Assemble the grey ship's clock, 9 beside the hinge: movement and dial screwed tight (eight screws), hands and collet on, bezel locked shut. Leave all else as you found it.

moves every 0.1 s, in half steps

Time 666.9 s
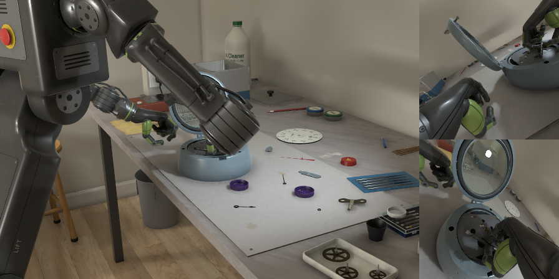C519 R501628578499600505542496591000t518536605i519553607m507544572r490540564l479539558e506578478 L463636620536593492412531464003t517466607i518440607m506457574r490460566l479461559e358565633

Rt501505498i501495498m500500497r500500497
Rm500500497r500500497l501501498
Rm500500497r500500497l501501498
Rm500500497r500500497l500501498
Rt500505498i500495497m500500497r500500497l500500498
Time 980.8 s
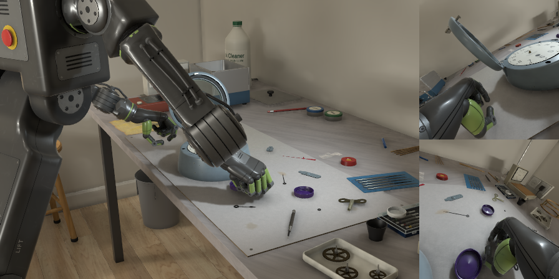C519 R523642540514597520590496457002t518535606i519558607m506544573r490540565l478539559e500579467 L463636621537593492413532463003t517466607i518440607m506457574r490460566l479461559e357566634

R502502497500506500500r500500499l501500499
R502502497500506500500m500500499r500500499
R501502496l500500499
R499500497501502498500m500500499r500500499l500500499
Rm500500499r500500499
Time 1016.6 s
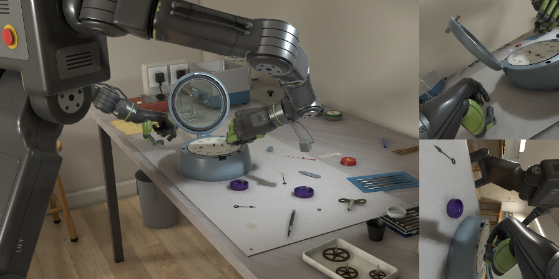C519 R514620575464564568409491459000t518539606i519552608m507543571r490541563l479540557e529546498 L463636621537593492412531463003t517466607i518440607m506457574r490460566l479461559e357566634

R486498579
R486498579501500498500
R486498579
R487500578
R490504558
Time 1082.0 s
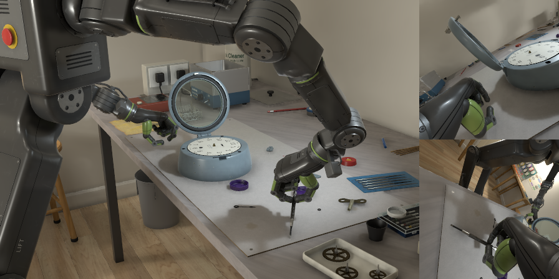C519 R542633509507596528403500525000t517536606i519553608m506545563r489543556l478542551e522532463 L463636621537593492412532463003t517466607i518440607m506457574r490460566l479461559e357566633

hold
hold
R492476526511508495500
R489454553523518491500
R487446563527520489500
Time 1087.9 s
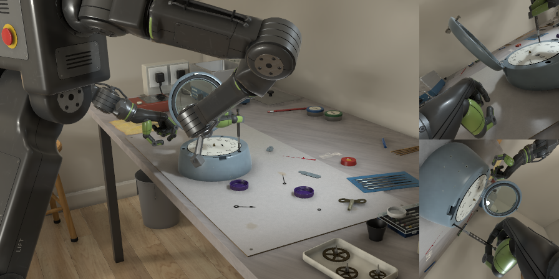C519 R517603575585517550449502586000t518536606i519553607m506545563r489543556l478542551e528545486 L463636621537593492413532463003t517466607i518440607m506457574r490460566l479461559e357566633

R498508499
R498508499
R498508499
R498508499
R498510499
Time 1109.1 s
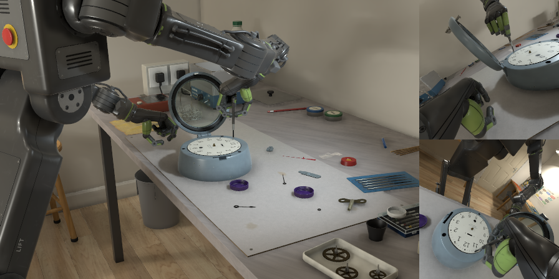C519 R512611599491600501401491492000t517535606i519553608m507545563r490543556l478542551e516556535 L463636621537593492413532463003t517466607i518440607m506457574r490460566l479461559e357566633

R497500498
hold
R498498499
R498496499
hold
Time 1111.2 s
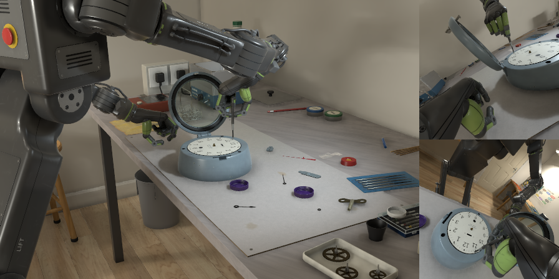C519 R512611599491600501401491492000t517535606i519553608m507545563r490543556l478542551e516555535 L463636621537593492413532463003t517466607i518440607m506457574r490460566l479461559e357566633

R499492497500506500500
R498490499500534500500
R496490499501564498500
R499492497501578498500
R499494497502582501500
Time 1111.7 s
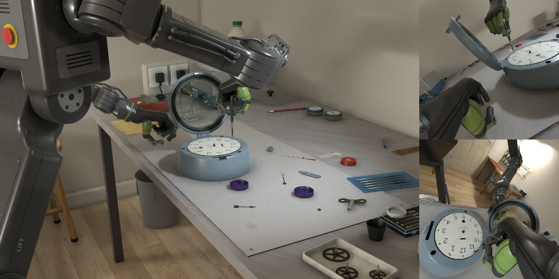C519 R512609599493600505408492538000t517535606i519553608m507545563r490543556l478542551e521558521 L463636621537593492413532463003t517466607i518440607m506457574r490460566l479461559e357566633

R501496498502582501500e517508413
R501498498500582500500
R501498498500582500500
R498498499502576501500
R497496498502546501500
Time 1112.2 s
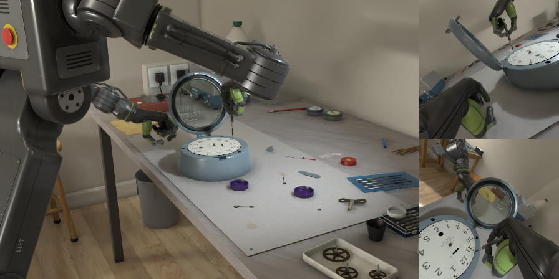C519 R512609599498600509456491589000t517535606i519553608m507545563r490543556l478542551e524559500 L463636621537593492413532463003t517466607i518440607m506457574r490460566l479461559e357566633

R497496498502518501500
R497498501
hold
hold
hold
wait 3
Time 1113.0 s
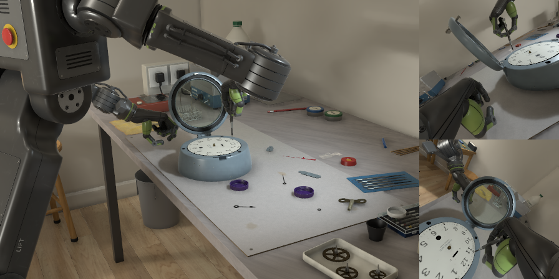C519 R512609599498600510459491591000t517535606i519553608m507545563r490543556l478542551e524559499 L463636621537593492413532463003t517466607i518440607m506457574r490460566l479461559e357566633

R499502497498518499500
R499506497498536499500
R498502499501526498500
R498498499
R498498499500502500500
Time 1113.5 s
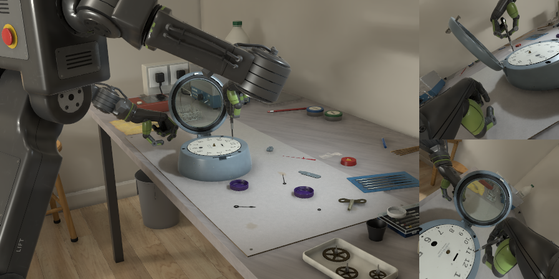C519 R513610599500600509475491596000t517535606i519553608m507545563r490543556l478542551e523559497 L463636621537593492413532463003t517466607i518440607m506457574r490460566l479461559e357566633

hold
hold
hold
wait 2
R497496501
hold
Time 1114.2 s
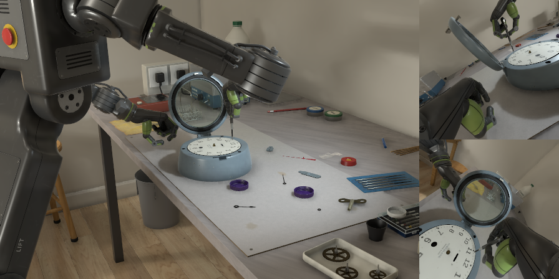C519 R512610599500600509476491597000t517535606i519553608m507545563r490543556l478542551e523559497 L463636621537593492413532463003t517466607i518440607m506457574r490460566l479461559e357566633

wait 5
R497500498
hold
R498500499
hold
hold
Rt503512495i503487491
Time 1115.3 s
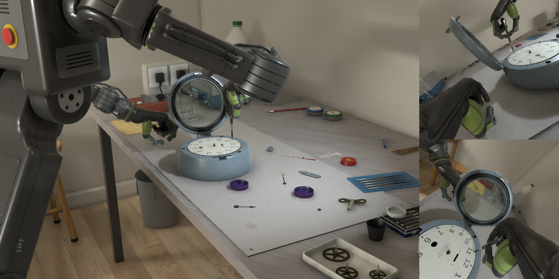C519 R512610599500600509476491597000t517535606i519553608m507545563r490543556l478542551e523559497 L463636621537593492413532463003t517466607i518440607m506457574r490460566l479461559e357566633

hold
hold
hold
hold
R498498499
R499500497
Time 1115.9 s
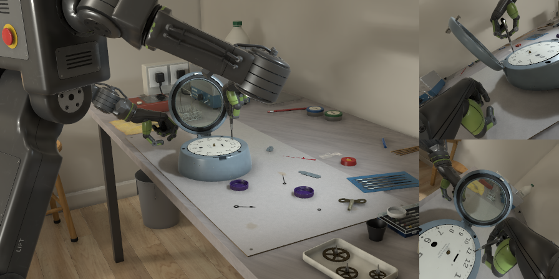C519 R512610599500600509476491597000t518535607i519553608m507545563r490543556l478542551e523559497 L463636621537593492413532463003t517466607i518440607m506457574r490460566l479461559e357566633

R499500497500508500500
R499502497500522500500
R497502498500544500500e484530492
R498504496498568499500
R498504496498586499500
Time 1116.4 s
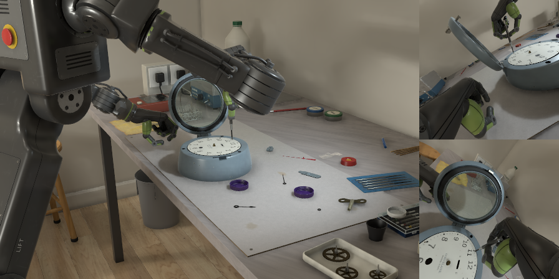C519 R513611599503600508515491598000t519535607i519553608m507545563r490543556l478542551e521564495 L463636621537593492413532463003t517466607i518440607m506457574r490460566l479461559e357566633

R498504499499596497500
R498504499499602497500
R497504498500604500500
R496506495500602500500
R496506495498594499500
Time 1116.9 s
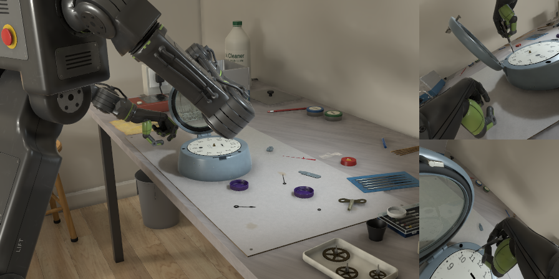C519 R513611598508600504588491547000t519535607i519553608m507545563r490543556l478542551e507581509 L463636621537593492413532463003t517466607i518440607m506457574r490460566l479461559e357566633

R495504497497560498500
R495504497497522498500
hold
Rt501512494
hold
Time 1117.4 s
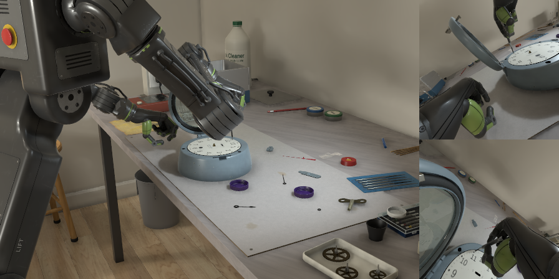C519 R512611598510599501595490530000t519535607i519553608m507545563r490543556l478542551e502584517 L463636621537593492413532463003t517466607i518440607m506457574r490460566l479461559e357566633

hold
hold
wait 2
R499498497
R500494500497492501500
R500492500497456501500
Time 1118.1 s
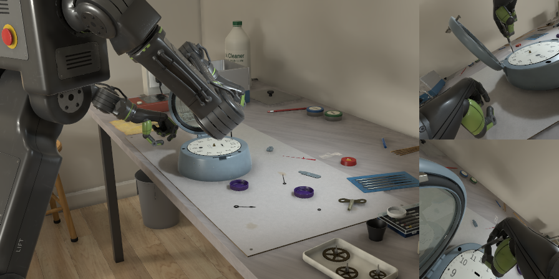C519 R512610599510600500593491536000t519535607i519552608m507545563r490543556l478542551e502583517 L463636621537593492413532463003t517466607i518440607m506457574r490460566l479461559e357566633

R500490500498418499500
R502492497500398500500e563450412
R502494497502394501500e564436418
R501496498501398503500
R497496501501402503500
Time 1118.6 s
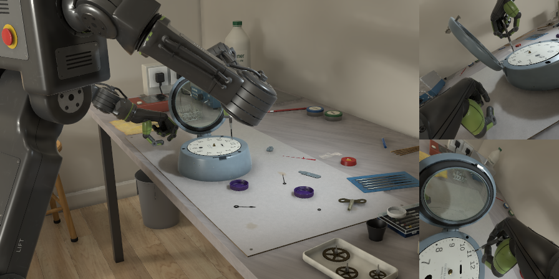C519 R512610599506600506527492596000t519535607i519552608m507545563r490543556l478542551e517571498 L463636621537593492413532463003t517466607i518440607m506457574r490460566l479461559e357566633

R499494502503410502500
R500494500503420502500
R500494500502424501500t500512494e523458516
R500496500502424501500
R500496500502422501500
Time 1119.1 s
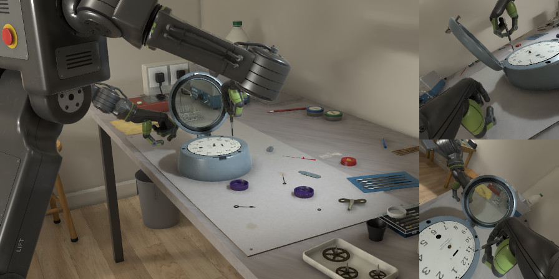C519 R512609599499600509454492588000t518535607i519553608m507545563r490543556l478542551e524559499 L463636621537593492413532463003t517466607i518440607m506457574r490460566l479461559e357566633

R496496502502418501500
R494496501502408501500
R493496500500398500500
R493496500500394500500
R493498500500394500500e471468627
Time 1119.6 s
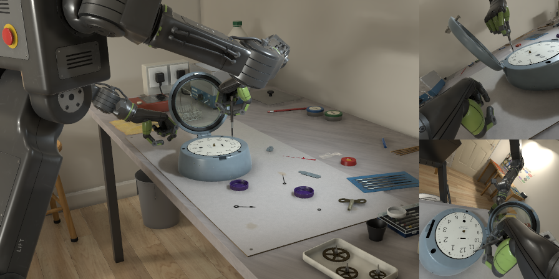C519 R511609599492600505402491518000t518535607i519553608m507545563r490543556l478542551e521558522 L463636621537593492412531463003t517466607i518440607m506457574r490460566l479461559e357566633

R496500499500394500500
R497496498498410499500
R498496496498450499500
hold
hold
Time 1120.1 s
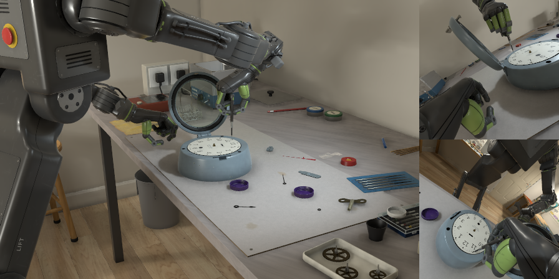C519 R511609599490599500406490467000t518535607i519553608m507545563r490543556l478542551e513552542 L463636621537593492413532463003t517466607i518440607m506457574r490460566l479461559e357566633

hold
hold
hold
R497498498
hold
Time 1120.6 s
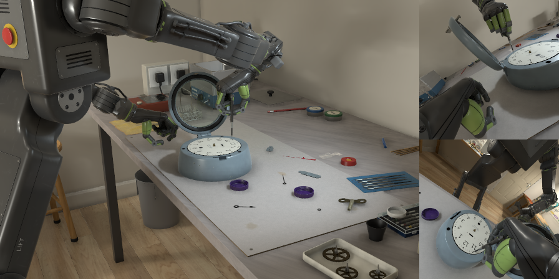C519 R511609599490600500406491468000t518535607i519553608m507545563r490543556l478542551e513552542 L463636621537593492413532463003t517466607i518440607m506457574r490460566l479461559e357566633

hold
hold
hold
hold
hold
R499498497
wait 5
R499502497501502498500
R499504497
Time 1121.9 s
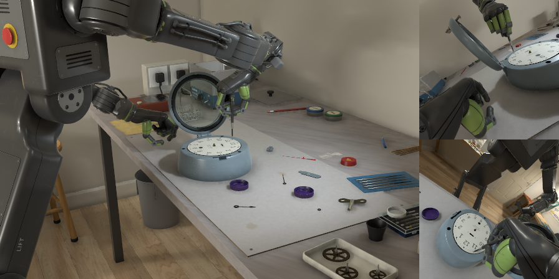C519 R511610599491600500406491468000t518535607i519553608m507545563r490543556l478542551e513552542 L463636621537593492413532463003t517466607i518440607m506457574r490460566l479461559e357566633

R499502497500502500500
hold
hold
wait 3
R499500497
R498500499500502500500
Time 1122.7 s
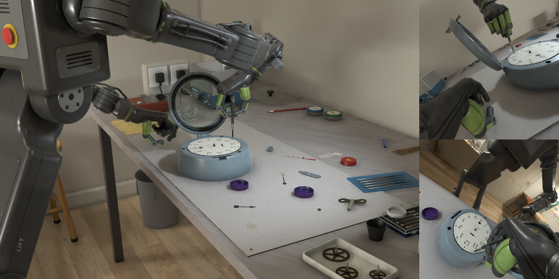C519 R511611599491600500405491469000t518535607i519553608m507545563r490543556l478542551e513552542 L463636621537593492413532463003t517466607i518440607m506457574r490460566l479461559e357566633

R497500498500510500500
R498500496500522500500
R501502496500546500500
R501502498500572500500e534518420
R502500497500590500500
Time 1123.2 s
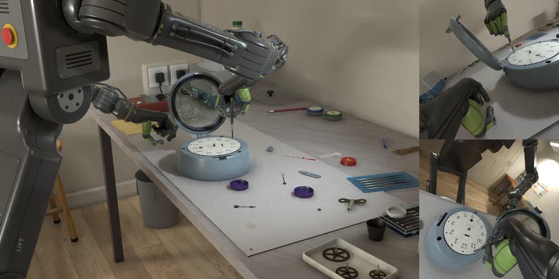C519 R511611599492600504401492511000t517535607i519553608m507545563r490543556l478542551e518555531 L463636621537593492413532463003t517466607i518440607m506457574r490460566l479461559e357566633

R503500495500600500500
R502502497502606501500
R502502497503604499500
R501502496501594498500e512494417
R499502497500582500500
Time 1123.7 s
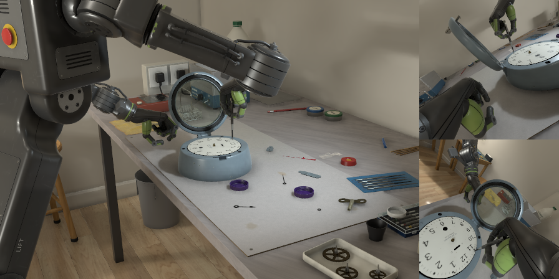C519 R512611599499600509448492585000t517535607i519553608m507545563r490543556l478542551e524558503 L463636621537593492413532463003t517466607i518440607m506457574r490460566l479461559e357566633

R499502497502576501500e498506456
R497504498502574501500e480540465
R495504497500576500500e462568477
R496504495498584499500
R501504496499594497500e451570513
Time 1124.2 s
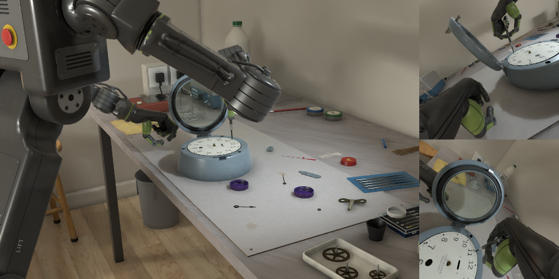C519 R513611599505600508518492598000t517535607i519552608m507545563r490543556l478542551e518568495 L463636621537593492413532463003t517466607i518440607m506457574r490460566l479461559e357566633

R501504498499600497500
R499506497499604497500
R498506496499608497500
R496506495498606499500e432548592
R495506497498586499500
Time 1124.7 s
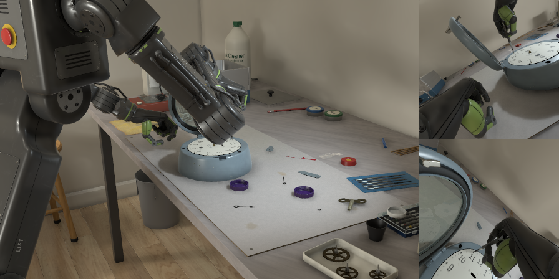C519 R513611598509600502590491542000t517535606i519552608m507545563r490543556l478542551e502584512 L463636621537593492413532463003t517466607i518440607m506457574r490460566l479461559e357566633

R495504497498546499500
hold
hold
hold
R499502497
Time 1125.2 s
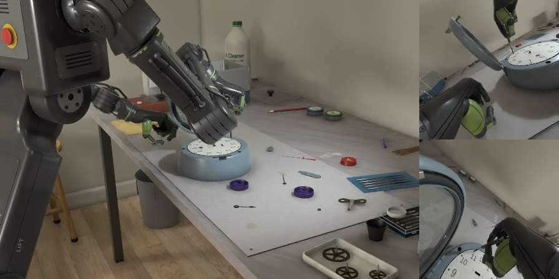C519 R512611598510600500595491531000t517535606i519552608m507545563r490543556l478542551e498586517 L463636621537593492413532463003t517466607i518440607m506457574r490460566l479461559e357566633

R498500499498500499500
R498494499
R501490498498476499500
R503490499498434499500
R501494498500404500500e565460416
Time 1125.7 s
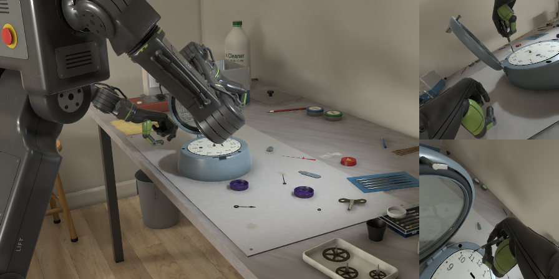C519 R513610599511599501580491559000t517535607i519552608m507545563r490543556l478542551e502584512 L463636621537593492413532463003t517466607i518440607m506457574r490460566l479461559e357566633

R499494497502394501500
R499494497502394501500
R498496499502396501500
R500496500502402501500
R502494501502412501500
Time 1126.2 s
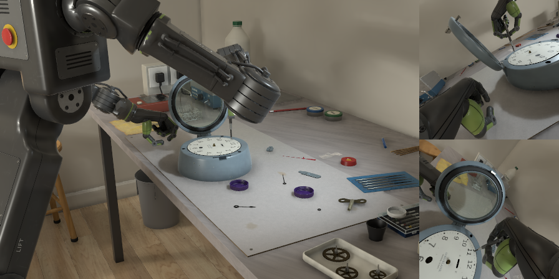C519 R512610599505600508499492600000t517535607i519552608m507545563r490543556l478542551e518568495 L463636621537593492413532463003t517466607i518440607m506457574r490460566l479461559e357566633

R502494501501420503500
R500494500501422503500e521464526
R499494502502420501500
R497494501502418501500
R494496501502410501500
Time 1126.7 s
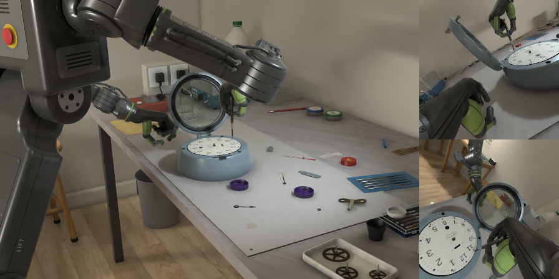C519 R512609599497600509430492571000t517535607i519552608m507545563r490543556l478542551e523561504 L463636621537593492413532463003t517466607i518440607m506457574r490460566l479461559e357566633

R494496501502400501500
R494498501502394501500t502513493i503488492
R493498500500392500500e474466629
R494498498498392499500
R497496498498396499500
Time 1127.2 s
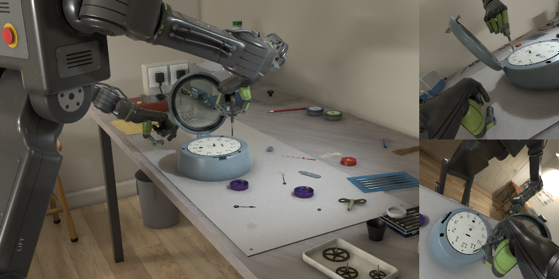C519 R511610599490599503402490481000t517535607i519552608m507545563r490543556l478542551e517555534 L463636621537593492413532463003t517466607i518440607m506457574r490460566l479461559e357566633

R495496497498432499500
R498496496499474497500
hold
hold
hold
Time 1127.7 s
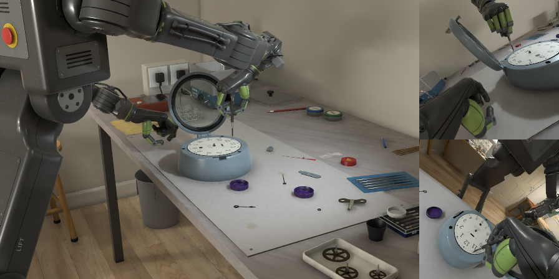C519 R511609599490599501408491461000t517535607i519552608m507545563r490543556l478542551e512552543 L463636621537593492413532463003t517466607i518440607m506457574r490460566l479461559e357566633

hold
hold
hold
hold
hold
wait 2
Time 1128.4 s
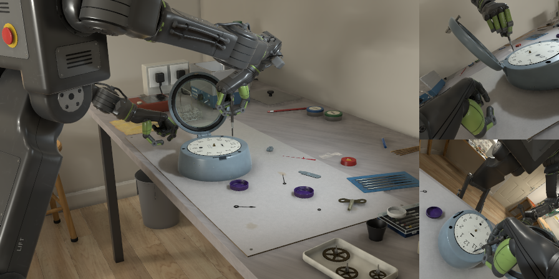C519 R511610599490600500408491462000t517535607i519552608m507545563r490543556l478542551e512552544 L463636621537593492413532463003t517466607i518440607m506457574r490460566l479461559e357566633

R498502499500514500500
R498504499500526500500
R499502497500520500500
hold
R499498497
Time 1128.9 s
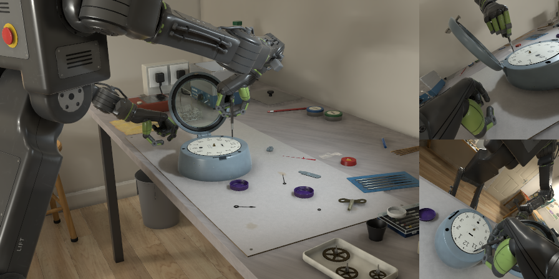C519 R511610599490599502404491474000t517535607i519552608m507545563r490543556l478542551e514554540 L463636621537593492413532463003t517466607i518440607m506457574r490460566l479461559e357566633

hold
hold
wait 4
R498500499500502500500
R498502499500510500500
R498502499500522500500
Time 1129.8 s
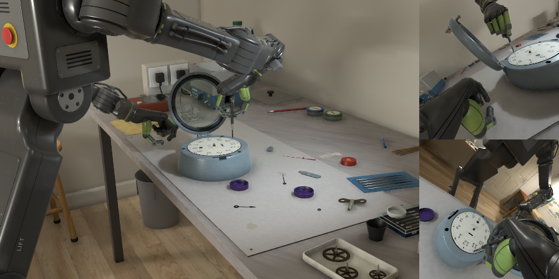C519 R511611599490599502403491477000t517535606i519553608m507545563r490543556l478542551e514554540 L463636621537593492413532463003t517466607i518440607m506457574r490460566l479461559e357566633

R499500497500546500500e524512449
R502500497500570500500
R503500495500588500500
R502502497502598501500
R502502497502604501500e521516386
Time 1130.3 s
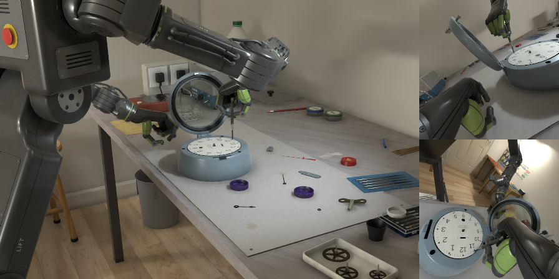C519 R512611599494600507409491541000t517535606i519553608m507545563r490543556l478542551e521560517 L463636621537593492413532463003t517466607i518440607m506457574r490460566l479461559e357566633

R502502497500602500500
R499502497500594500500
R498502496501586498500
R498502496501580498500e483530453
R495504497502580501500e461568469
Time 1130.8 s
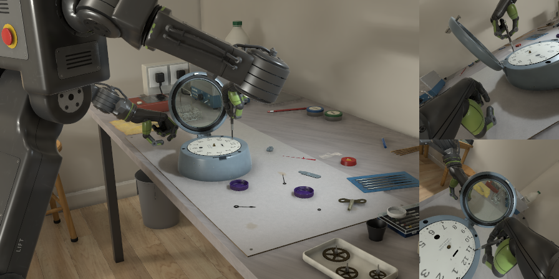C519 R513611599502600509471492595000t517535606i519553608m507545563r490543556l478542551e522562497 L463636621537593492413532463003t517466607i518440607m506457574r490460566l479461559e357566633

R497504498502584501500e452574485
R498504496498592499500
R499504497499600497500
R499504497501604498500
R498504496501606498500
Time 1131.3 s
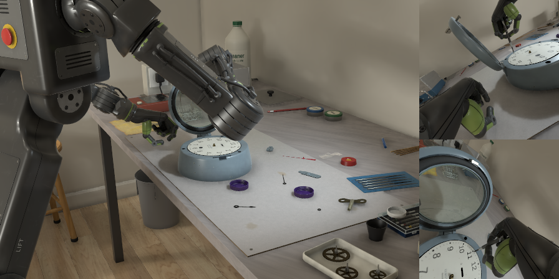C519 R513611599508599506554490584000t517535606i519553608m507545563r490543556l478542551e509580501 L463636621537593492413532463003t517466607i518440607m506457574r490460566l479461559e357566633

R496506495498606499500
R495506497497600498500
R495506497497566498500
R495506497498526499500
R499506494
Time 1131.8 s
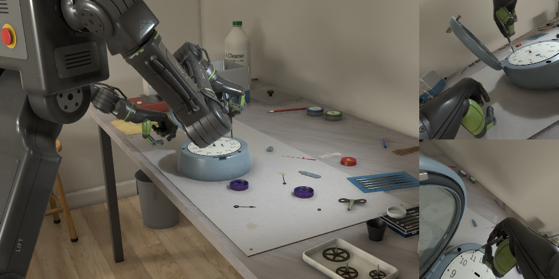C519 R513611598511599499595490531000t517535606i519553608m507545563r490543556l478542551e495588518 L463636621537593492413532463003t517466607i518440607m506457574r490460566l479461559e357566633

hold
hold
R498500499497500498500
R497496501495494497500
R498494499497460498500
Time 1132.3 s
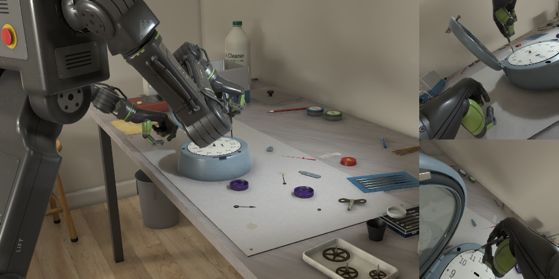C519 R513611598512599498594490532000t517535606i519553608m507545563r490543556l478542551e495588518 L463636621537593492413532463003t517466607i518440607m506457574r490460566l479461559e357566633

R501492498500418500500e557474425
R502492497502398501500e571458408
R501494496502394501500e571444415
R498494499501394503500
R497494501501394503500
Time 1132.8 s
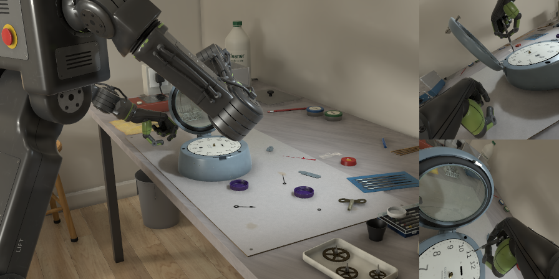C519 R513610598510599506535491593000t517535606i519553608m507545563r490543556l478542551e512576498 L463636621537593492413532463003t517466607i518440607m506457574r490460566l479461559e357566633

R499494502503402502500
R500494500503412502500
R500494500502416501500
R500494500502418501500
R499494502502418501500
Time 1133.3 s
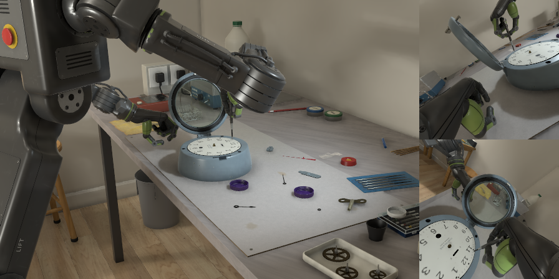C519 R512610599502599511454491588000t518535606i519553608m507545563r490543556l478542551e521564499 L463636621537593492413532463003t517466607i518440607m506457574r490460566l479461559e357566633

R496496502502410501500
R494496501501400503500
R494496501501394503500
R494496501500392500500e481464626
R494498498501392498500
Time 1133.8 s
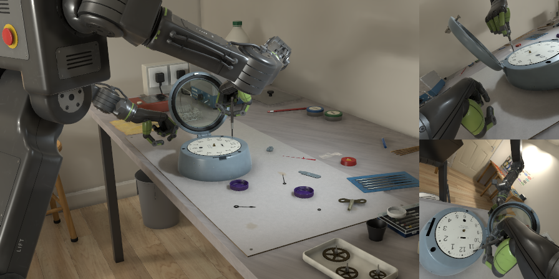C519 R511610599491599508402490516000t518535606i519553608m507545563r490543556l478542551e519559525 L463636621537593492412531463003t517466607i518440607m506457574r490460566l479461559e357566633

R497498498501394498500
R495496497498420499500
R497494498498464499500
R499498494498492499500
hold
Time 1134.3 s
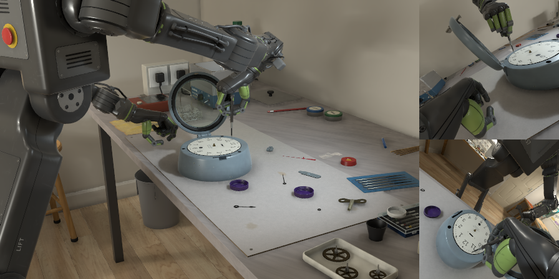C519 R511609599488599502408489462000t518535606i519553608m507545563r490543556l478542551e512553543 L463636621537593492413532463003t517466607i518440607m506457574r490460566l479461559e357566633

hold
hold
hold
R498498499
hold
